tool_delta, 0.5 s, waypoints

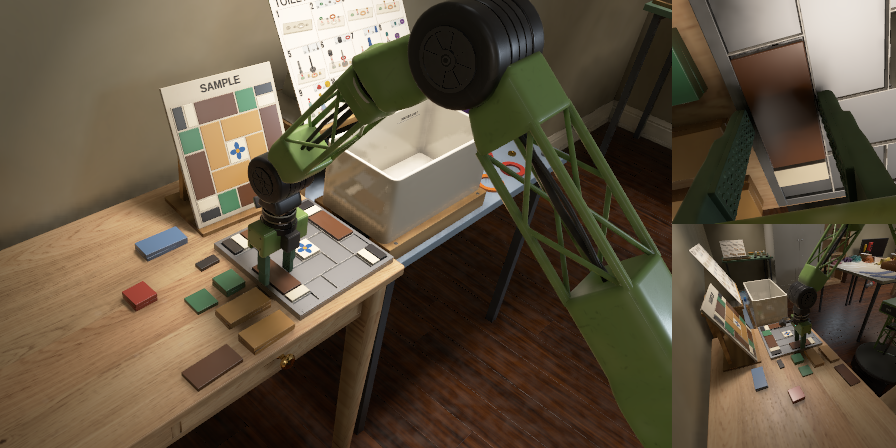R -34 869 946, 0 100 0, 71 0 71, 51. Base. Camera 890, 6 61 79, 100 -10 0

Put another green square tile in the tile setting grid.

R507488481500500500500 B500500500
